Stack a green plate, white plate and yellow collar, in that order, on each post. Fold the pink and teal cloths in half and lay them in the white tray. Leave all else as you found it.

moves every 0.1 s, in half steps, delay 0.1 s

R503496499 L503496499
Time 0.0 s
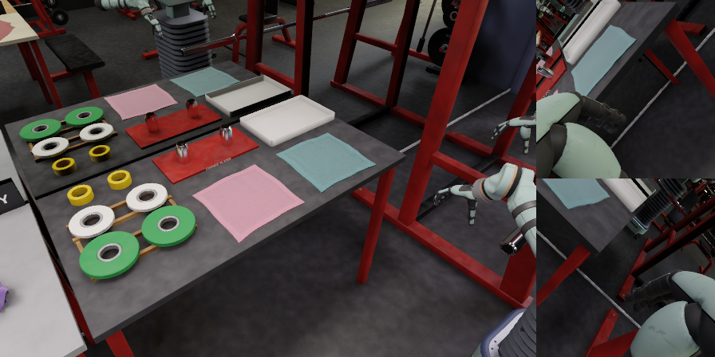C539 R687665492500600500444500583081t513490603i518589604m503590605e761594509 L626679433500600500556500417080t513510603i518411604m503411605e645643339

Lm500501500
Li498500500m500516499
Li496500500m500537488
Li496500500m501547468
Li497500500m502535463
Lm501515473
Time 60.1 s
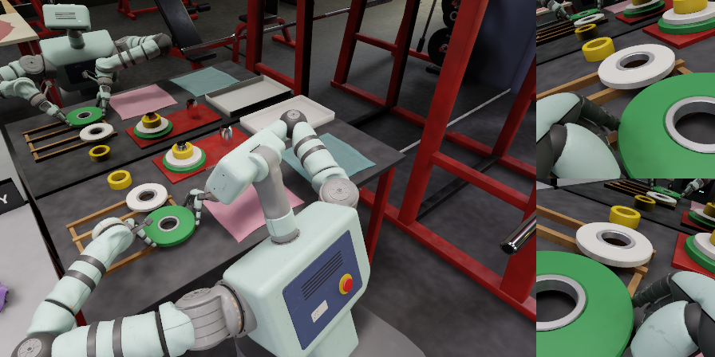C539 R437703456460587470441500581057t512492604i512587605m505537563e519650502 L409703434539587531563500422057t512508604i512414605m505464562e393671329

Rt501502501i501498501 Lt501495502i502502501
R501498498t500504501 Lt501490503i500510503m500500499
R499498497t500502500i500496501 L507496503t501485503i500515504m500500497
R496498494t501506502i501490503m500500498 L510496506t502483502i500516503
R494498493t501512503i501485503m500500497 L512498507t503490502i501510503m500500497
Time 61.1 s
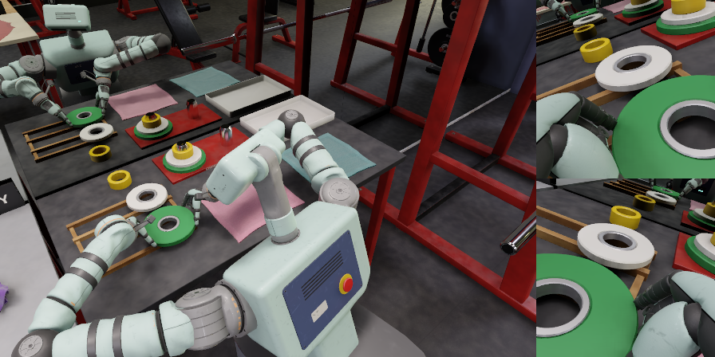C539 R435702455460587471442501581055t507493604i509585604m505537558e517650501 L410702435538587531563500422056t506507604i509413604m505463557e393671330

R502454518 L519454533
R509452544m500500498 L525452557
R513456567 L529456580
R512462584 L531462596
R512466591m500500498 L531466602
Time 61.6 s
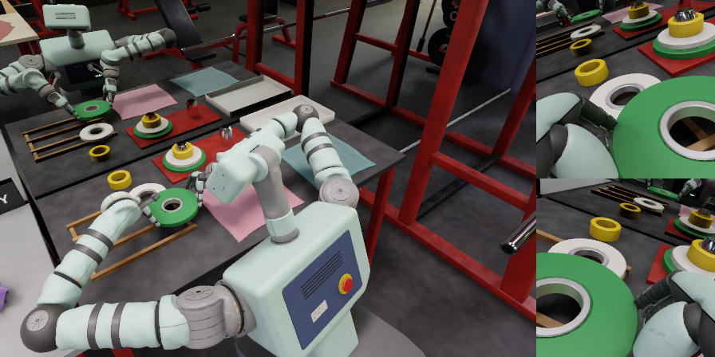C539 R438693468460587471442501582054t506495604i509586604m505537555e528647504 L412693449538587531564500423056t505506603i509412604m505463557e390671344

R514466591 L533468603
R515464589 L534468601
R515464587 L534466601
R515468589 L534466601
R515468589 L533468603
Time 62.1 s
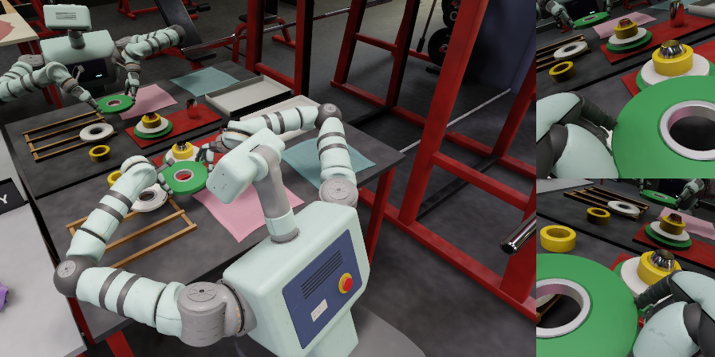C539 R443685496460587471442501581054t506495604i509586604m505537553e546648507 L417685476538587531564499423056t505506603i509412604m505463557e393670373

R513470589 L532470600
R512474584 L531474596
R510478573 L529480586
R506484552 L525486563
R502488529 L521488540
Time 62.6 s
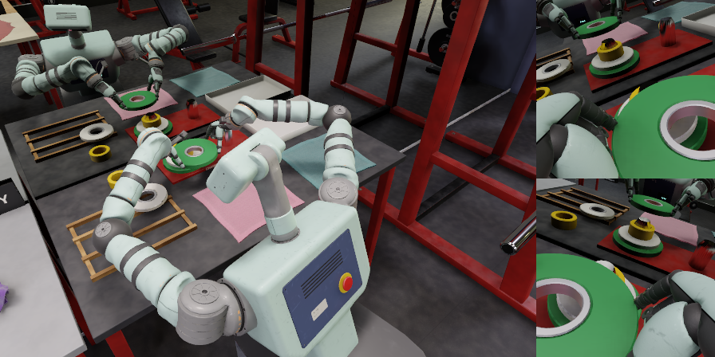C539 R448681521460587470442501581054t506495604i509586604m505537553e554649507 L422681502538587530564499423056t505506603i509412604m505463557e406666398

R497490507 L516490519
hold
L513492501
hold
B500499500
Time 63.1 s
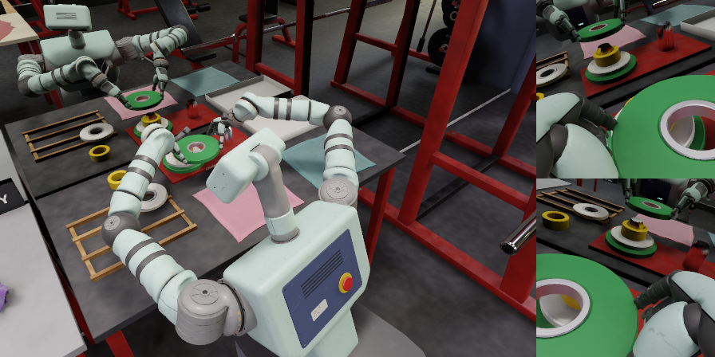C539 R449680525460587471442500581054t506495604i509586604m505537553e555650507 L423680505538587531564500423056t505506603i509412604m505463557e410665403

B503493500
B508481501
B513468501
B517457501
B520450501
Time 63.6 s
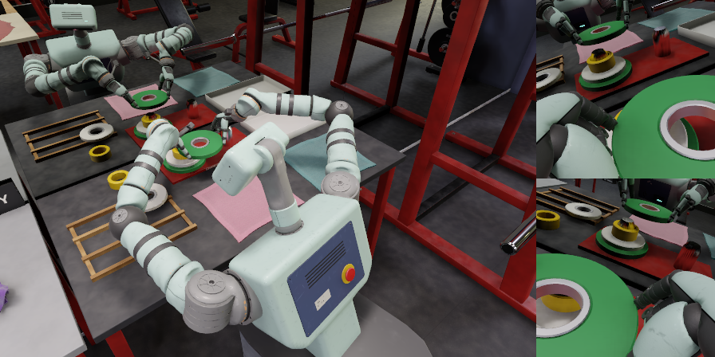C539 R452680534460587471442500581054t506495604i509586604m505537553e557650515 L426680515538587532564500423056t505506603i509412604m505463557e413665410

B521446501
B521447501
B519451501
B516459501
B512469501
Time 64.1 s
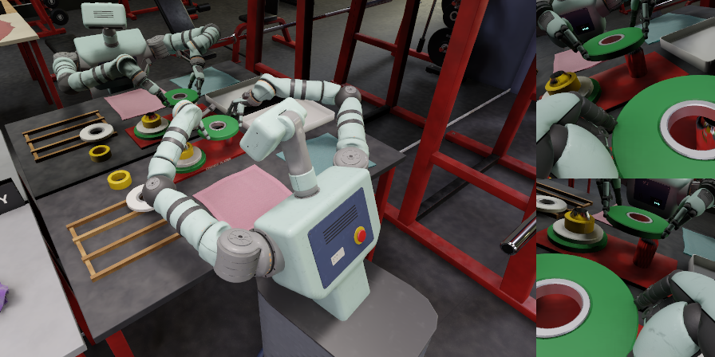C539 R464681564460587471442501581054t506495604i509586604m505537553e569650543 L438681544537587531564500423056t505506603i509412604m505463557e425665438

B507482500
hold
L510488491
hold
hold
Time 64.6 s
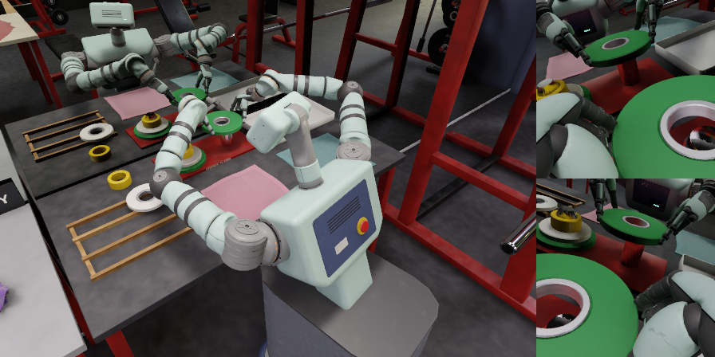C539 R466680569460587471441500581054t506495604i509586604m505537553e572650552 L440680549538587532564500423056t505506603i509412604m505463557e428665446

hold
hold
hold
hold
R499492485 L520492499
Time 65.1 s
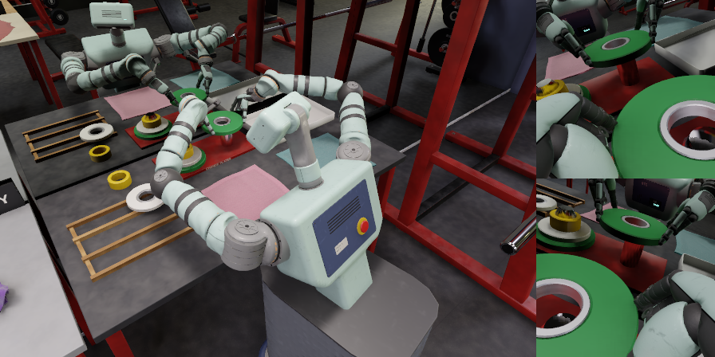C539 R466680569460587471441500581054t506495604i509586604m505537553e572650552 L441680550537587531564500423056t505506603i509412604m505463557e428665446

R506498490 L526496504
R507508492 L526506504
R505518491 L525520503
R500530489 L518532503
R494540487 L513540501
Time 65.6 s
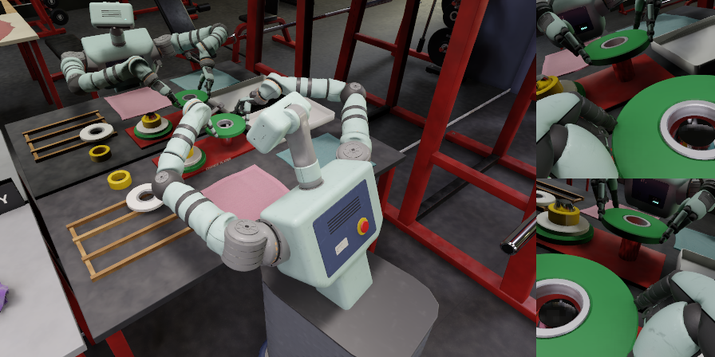C539 R469685570460587471441500581054t506495604i509586604m505537553e575651552 L444685550537587531564500423056t505506603i509412604m505463557e428667447

R492550486 L511550498
R493566484 L513562499t506494502
R493560484 L511554500
R493542484 L511538498
R495520485 L514520497
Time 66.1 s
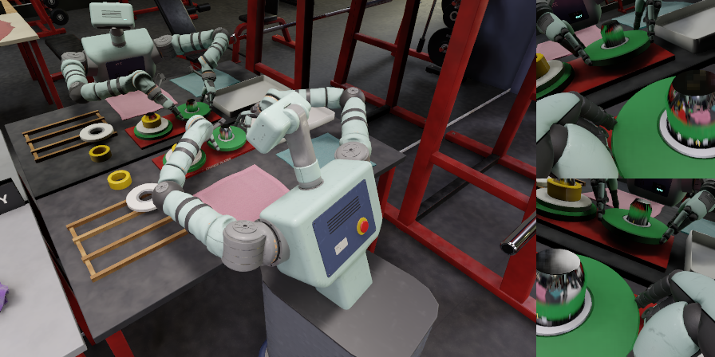C539 R469700570460587471441500581053t505497604i509588603m505537553e575656553 L443700550538587531564500423055t505505604i509412603m505463557e427676446

R495508485 L513508499
hold
hold
L511494498
hold
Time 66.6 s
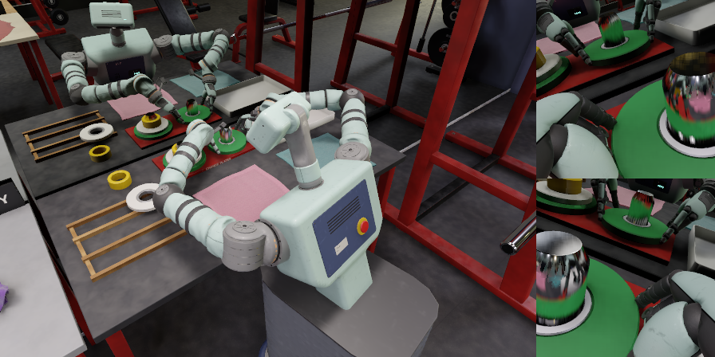C539 R469703570460587471441500581053t505497604i509588603m505537553e575658554 L444703550538587531564500423055t505505604i509411603m505463557e427678445

Rt505507502i503486504m500501499 Lt504496501i503508503
R496492488t502502501i501496502m500501500 L508492495t501499500i501502501
R501492492t500499500i500501500m500499500 L504492491t500501500i500499500
R511492500t500499500m500499501 L495492485t500502500
R517490507t500498500i500501500 L486490480t500503500
R518482509t500497499i500502499 L484480481t501503499m500500501
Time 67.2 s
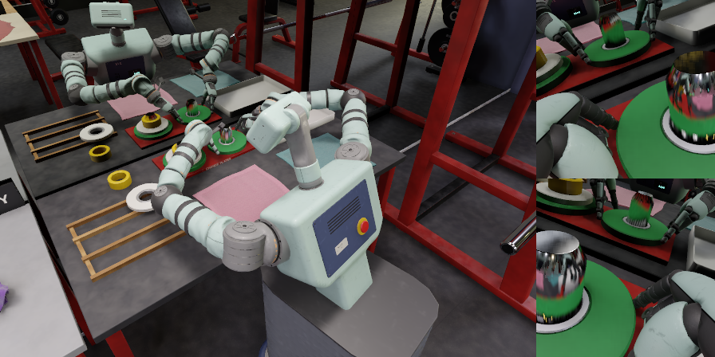C539 R471702571460587470440500580054t505496604i509590603m505537554e576658553 L443702548538587531563500423057t505506604i509411603m505463557e426678444

R514468508t504495499i502501500m500500504 L482464485t504504499i502500500m500500503
R505446498t506496499i503500500m500500505 L483444483t505503500i503500501m500501504
R492426482t505496500i503500501m500500505 L485432477t505502500i503499500m500500504
R477418465t504498500m500500505 L480430464
R468424451t502498500 L471434452t502500500i501499500
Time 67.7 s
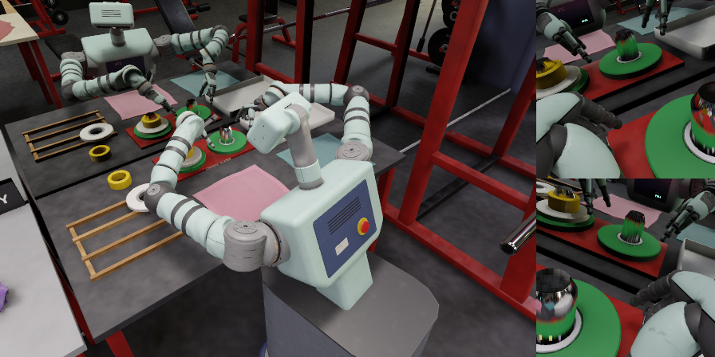C539 R471689570460587470440500580060t511491603i512590603m505536559e578654552 L438690544538587531563500422060t511510603i512412604m505463561e423673441

R457446438i501500500e454476497 L462448442m500500501
R449470427t501500500m500500501 L455462433t501500500i501500500
R442484417i501500500 L450476425
R439492410 L446488419
R437496409 L445498414
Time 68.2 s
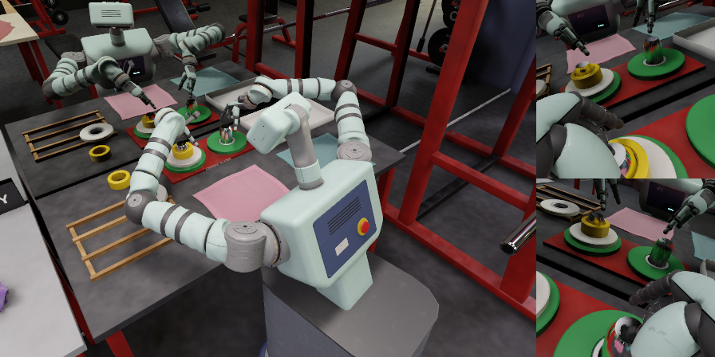C539 R458680551460587470440500580060t512490603i513589603m505536562e566649552 L426680526538587532563500422059t512510603i513413605m505463562e415668427

R437498409 L445500414
R437496409 L445506416
R439496410 L445512416
R439496410 L445514416
R439496410 L445514416
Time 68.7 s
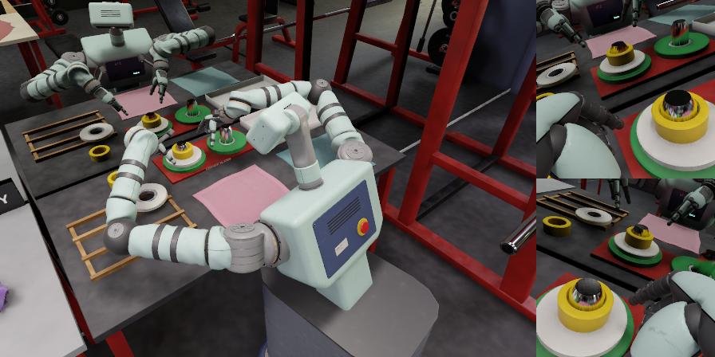C539 R439680526460587470440500580060t513490603i513589603m505536562e544646548 L410682503538587532563501422059t513510603i513414605m505463562e409671403

R440502412 L446514419
R440508412 L448514420e505500431
R441518415 L449514422
R444526418 L451514423
R447530421 L451514427
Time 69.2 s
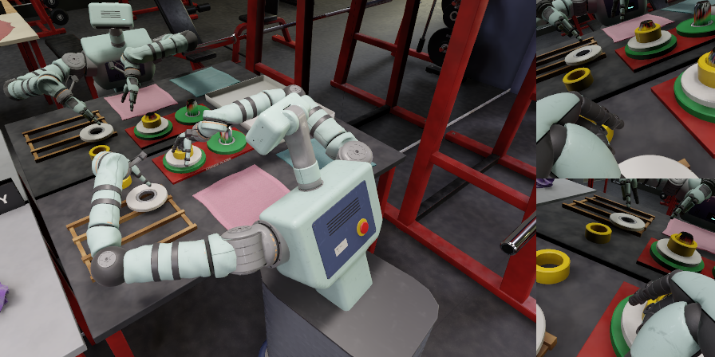C539 R421683502461587470440500580060t513490603i513589603m505536562e520645535 L394687481538587532563500422059t513510603i513413605m505463562e410671382

R453530428 L457512434
R466524448 L470508450
R480514469 L482502469
R492504486499502502500 L494500487
hold
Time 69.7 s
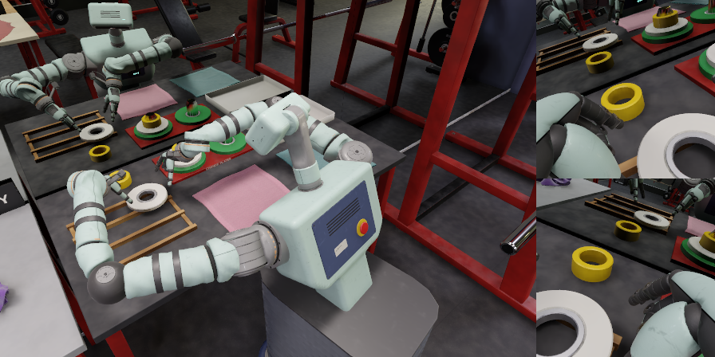C539 R410690487460587470440500580060t513490603i513589604m505536562e506649522 L384690467539587532563500422059t513510603i513413605m505463562e413670370

hold
hold
R503496499 L503496499500502500500
hold
R502504501t500504502i499495502 L502502501t500494502i500502501
R503518503 L503516503t500490503i500506502m500500499
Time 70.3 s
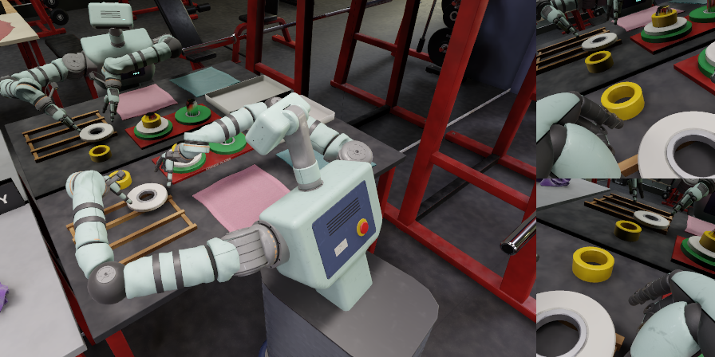C539 R410690487460587470441500581060t513490603i513589604m505536562e505649521 L384690467539587531562500422060t513510603i513413604m505463562e413671370

R503532503i500496501 L505534504t500496501i500501500m500501500
R502546501502500501500 L505548504t500501500i500501500m500501500
R499548497 L505546504t500503499m500500501
R496532494 L510530506
R494514493 L514514508
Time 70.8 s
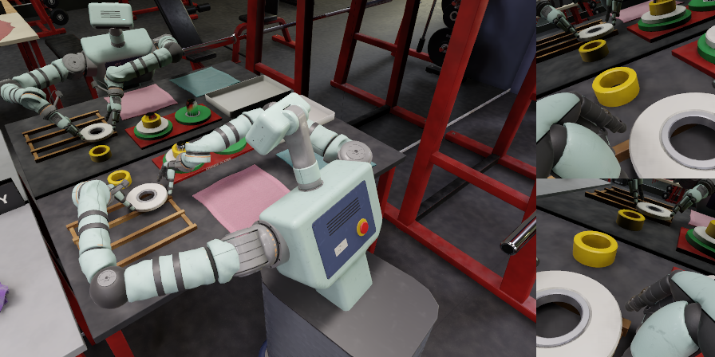C539 R410701487460587471441499580052t513494605i513581606m505536562e504654522 L384701468539587531562500422052t513506605i513419606m505464562e413675370

R496502494500500500500 L512502507
R498498495i500504499 L509498504i500496499
L507498503i501496499
Ri502503499 Li502496499
Lt501499500
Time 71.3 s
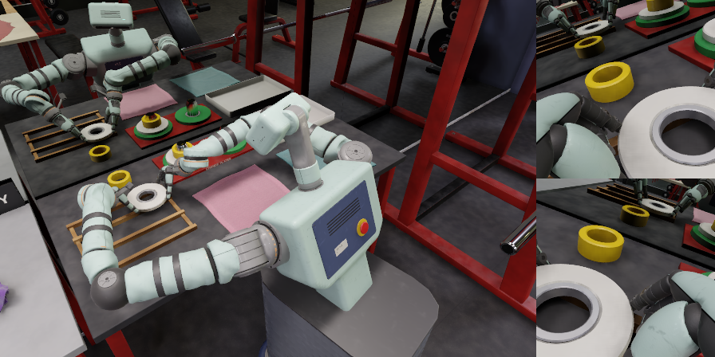C539 R408703486460587471441499581054t512494604i512584605m505536562e502656520 L386703469539587531563500422054t512507604i512416605m505463563e413676370

Li502498499
R501496498t501505501i500498501 Lt501494502i501503501m500500499
Rt501510502i500492502m500500498 L507496503t501489502i501509502m500500497
R498496495t502516503i501487503m500500497 L509496504t501483503i501514503
R496498494 L510498506t502485502m500500497
R495496492i503487502m500500497 L512498507i502514503m500500497
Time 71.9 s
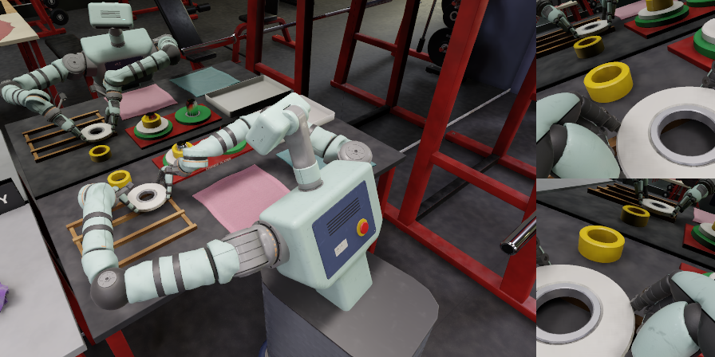C539 R408703486460587471441500581052t510495605i511583605m505536560e502656520 L386703469539587531563500422052t510504605i511416605m505463560e413676370

R495496492 L512496509t505487502
R497490497t507514502m500500497 L515490512i504513503m500500497
R503478503 L521478519
R514464518t506514503i504487503m500500497 L531464531
R531450536 L547452550t505486502i504513503m500500498
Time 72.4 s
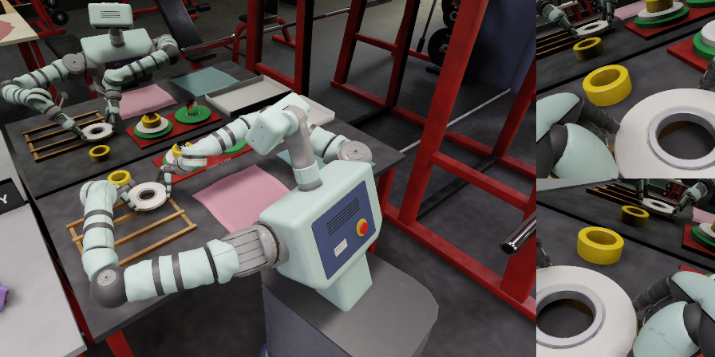C539 R408702487460587471441500581051t506496604i509583605m505536556e503655520 L387701471538587531563500423051t507504604i509417605m505463556e413675371

R542442553 L558444566
R546440563m500501498 L564442574
R549442566 L564444578m500499498
R549444566 L566446579
R550450569 L567452582
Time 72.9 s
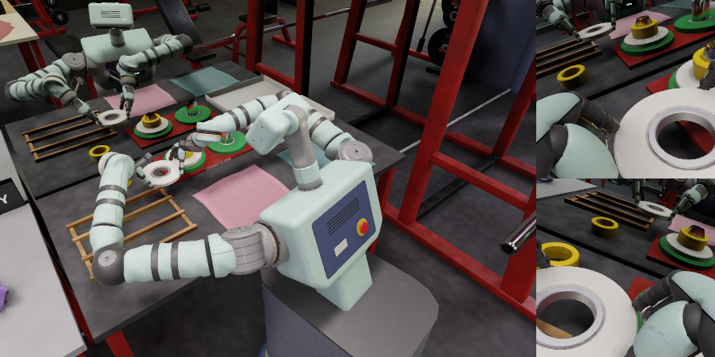C539 R419688503460587471442500581051t506497604i509584605m505537553e516647533 L399688487538587531564500423050t507503604i509417605m505463554e409672385

R553460572 L569462583
R555474575 L572474586
R556486577 L573484588
R558490578 L574492591
R558492578 L576494592
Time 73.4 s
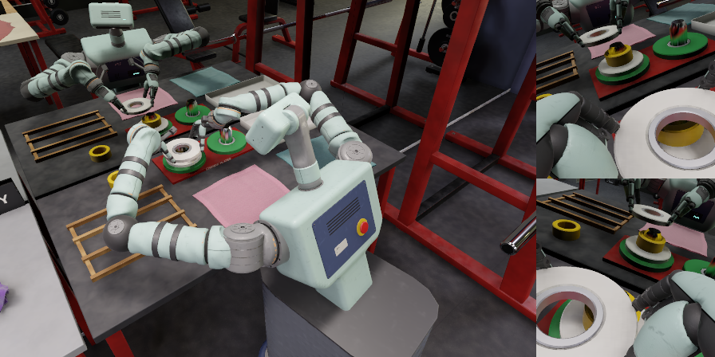C539 R435681525460587471442500581051t506497604i509584605m505537553e537644545 L415681509538587531564500423050t506503604i509417605m505462553e409669407

R558492578 L575494589
R558492578 L576494587
R556492577 L576494587
R556494577 L576494587
R555492575 L572494586
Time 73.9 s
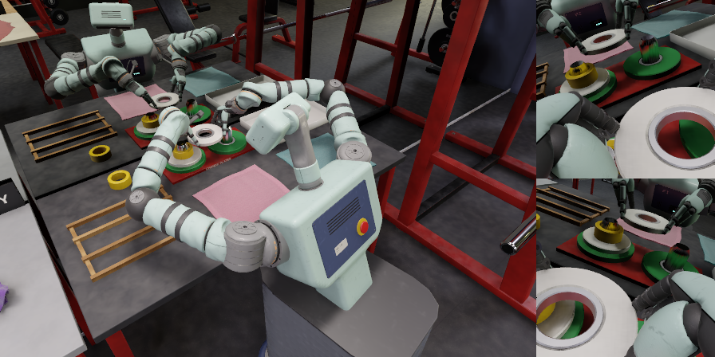C539 R452680548460587471442500581051t505497604i509584605m505537553e558648551 L432680533538587531564500423050t506502604i509417605m505462553e417667431

R550492569 L570494581
R540494556 L562494567
R527494536 L547494546
R513492516 L533494526
L522494511
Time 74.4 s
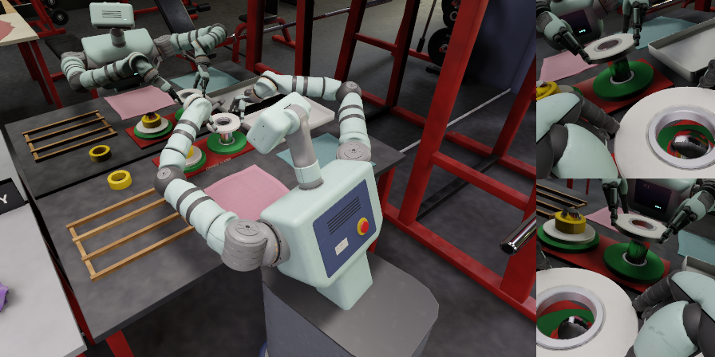C539 R465680568460587471442500581051t505497604i509584605m505537553e571650552 L445680552538587531564500423050t506502605i509417605m505462553e431665449

hold
R494494489
hold
R492498488 L511498500
R488504487 L508504497
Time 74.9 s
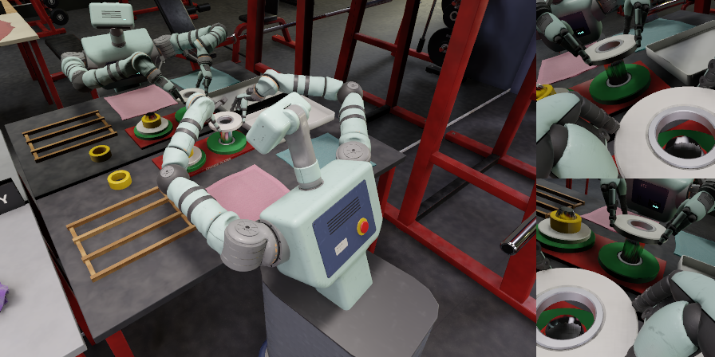C539 R466680569460587471442500581051t505497604i509584605m505537553e572650552 L446680553538587531564500423050t506502605i509417605m505462553e432664450

R489514485 L506514496
R489526485 L507526498
R492538488 L511538500
R494546489 L513550501
R494550489 L513552501
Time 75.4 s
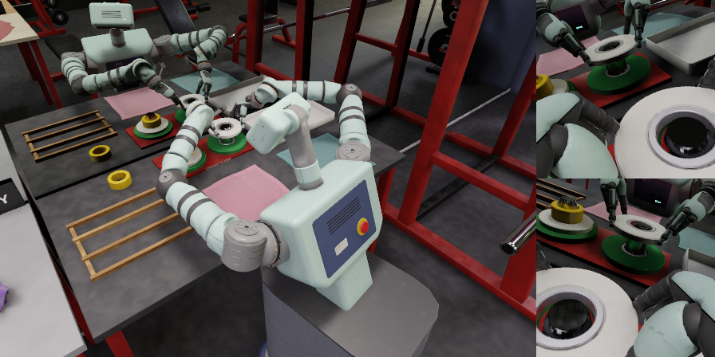C539 R466688569460587472442500581051t505497604i509584605m505537553e572653553 L446688553538587531564500423050t507502605i509417605m505462553e430669449

R492548488 L511548500
R492536486 L511536498
R492520486 L511520498
R492508488 L511506500
R492500488
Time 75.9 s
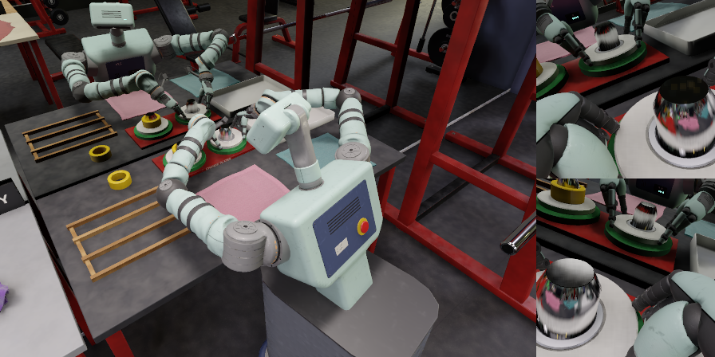C539 R466699569460587471442500581051t505497604i509584605m505537553e572657554 L445699553538587531564500423050t507502605i509417605m505462553e429676448

L511498500
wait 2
R495496490t504507502i502492502 L508498497t502493501i502507502e505498504
R500494494t500501500i500499500 L503498493t500499500i500501500
R506494500t500499500i500501500 L496496488t500501500i500499500
R515490506t500498500i500502500 L487492484t500503500i500498500
